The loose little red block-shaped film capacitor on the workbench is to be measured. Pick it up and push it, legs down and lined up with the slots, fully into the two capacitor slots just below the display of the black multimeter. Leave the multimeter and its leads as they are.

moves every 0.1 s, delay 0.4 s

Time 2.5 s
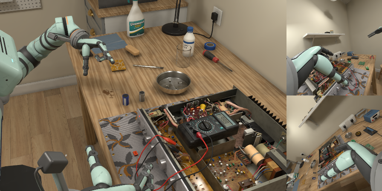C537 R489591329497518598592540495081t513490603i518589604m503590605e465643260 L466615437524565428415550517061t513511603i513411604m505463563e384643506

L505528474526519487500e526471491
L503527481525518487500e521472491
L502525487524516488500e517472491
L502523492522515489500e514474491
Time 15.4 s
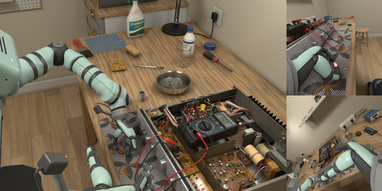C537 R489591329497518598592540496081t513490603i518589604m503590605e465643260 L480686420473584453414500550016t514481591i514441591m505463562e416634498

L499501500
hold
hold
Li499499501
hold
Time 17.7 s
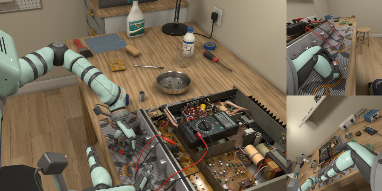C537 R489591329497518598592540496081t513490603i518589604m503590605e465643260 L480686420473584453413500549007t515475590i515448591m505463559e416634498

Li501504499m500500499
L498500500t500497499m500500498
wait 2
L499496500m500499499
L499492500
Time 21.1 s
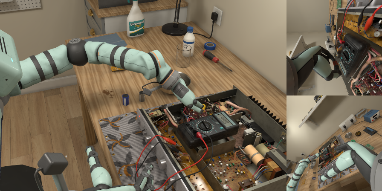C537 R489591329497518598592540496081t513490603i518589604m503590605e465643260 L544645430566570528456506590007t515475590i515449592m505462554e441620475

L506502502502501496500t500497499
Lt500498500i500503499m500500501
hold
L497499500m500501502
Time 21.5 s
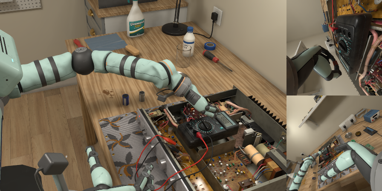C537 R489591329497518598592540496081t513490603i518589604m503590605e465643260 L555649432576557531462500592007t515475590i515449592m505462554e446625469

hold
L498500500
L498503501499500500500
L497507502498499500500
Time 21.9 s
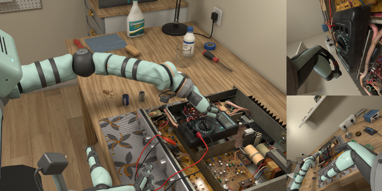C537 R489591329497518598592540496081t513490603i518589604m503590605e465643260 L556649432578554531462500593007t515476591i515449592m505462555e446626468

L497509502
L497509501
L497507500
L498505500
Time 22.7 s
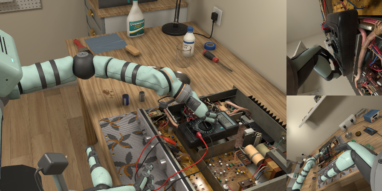C537 R489591329497518598592540496081t513490603i518589604m503590605e465643260 L556655432577555531462502592007t515476591i515449592m505463556e446629469

hold
hold
L498500500
hold
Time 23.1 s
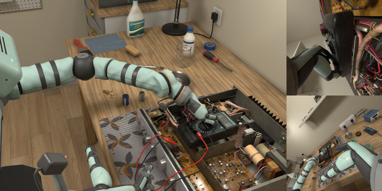C537 R489591329497518598592540496081t513490603i518589604m503590605e465643260 L556656432578555531462502592007t514476591i515449592m505463556e446630469

Lt501497499i501504498
L499500500
Lm500500499
L498499500t502496498i501505498
Lm500499498
hold
Lt501496499
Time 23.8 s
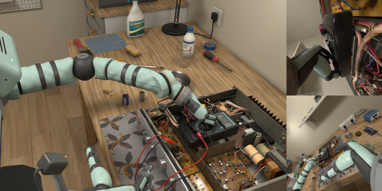C537 R489591329497518598592540496081t513490603i518589604m503590605e465643260 L555657432578555531462502592007t514476591i515449592m505463556e446631469

Lt501497499i500504498
Lt500499499i500502499
Lt500501500i500499500
hold
Lt500502500i500498500
Lt500503500i500497500
L498498500t500505501i500495500m500500501
Lt500506500i499492500m500501504
Lt500502500i499492500m500501506
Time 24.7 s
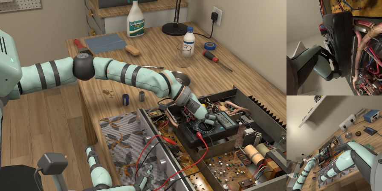C537 R489591329497518598592540496081t513490603i518589604m503590605e465643260 L555657433577555531462502592008t514476591i515448592m505462554e446631469

Lm500501506
hold
L497497500t500499500i500501500m500500502
L496495500i500502500m500500501
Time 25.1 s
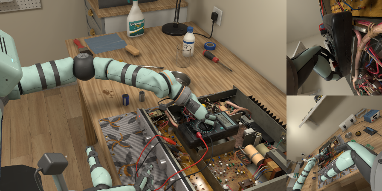C537 R489591329497518598592540496081t513490603i518589604m503590605e465643260 L555657433577555531462502592015t514481591i515444592m505463556e446631469

L493489498
L489484496
L484479494
L479475493
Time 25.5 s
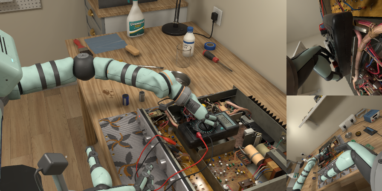C537 R489591329497518598592540496081t513490603i518589604m503590605e465643260 L555657432577555531462502592017t514481591i514438592m505464561e446630469

L477474492
L477475491
L481479493
L485483495
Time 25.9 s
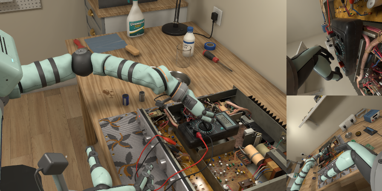C537 R489591329497518598592540496081t513490603i518589604m503590605e465643260 L551651431578555531462502592016t514481591i514440592m505464562e444627472

L491490497
hold
hold
hold
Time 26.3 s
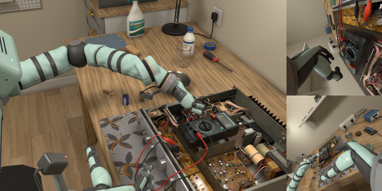C537 R489591329497518598592540496081t513490603i518589604m503590605e465643260 L543640427578555531462502592016t514481591i514440592m505464562e440621476

hold
hold
hold
hold
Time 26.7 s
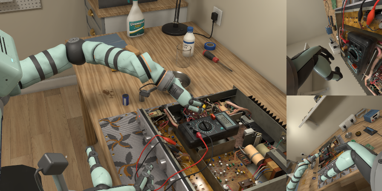C537 R489591329497518598592540496081t513490603i518589604m503590605e465643260 L541638426578555531462502592016t514481591i514440592m505464562e440620477

hold
hold
hold
hold
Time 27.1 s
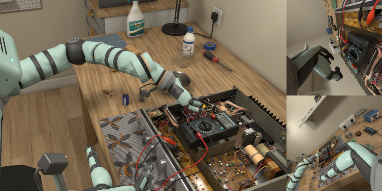C537 R489591329497518598592540496081t513490603i518589604m503590605e465643260 L541638426578555531462502592016t514481591i514440592m505464562e440620477

hold
hold
hold
hold
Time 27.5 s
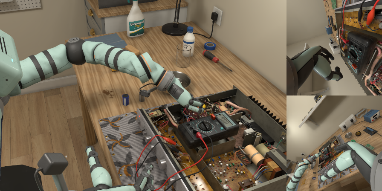C537 R489591329497518598592540496081t513490603i518589604m503590605e465643260 L541638426577555531462502592016t514481591i514440592m505464562e440620477

done
